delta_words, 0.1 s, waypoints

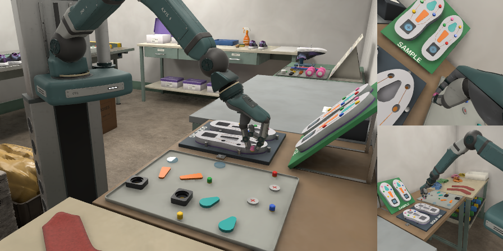R 169 324 754, 0 100 0, 85 0 -52, 0, tips 15 37 125, 16 59 126, 7 44 67. Camera 388, 0 34 94, 100 0 0

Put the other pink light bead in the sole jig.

R right 32 down 3 away 90 ccw 8t501507498i501493498m500500501
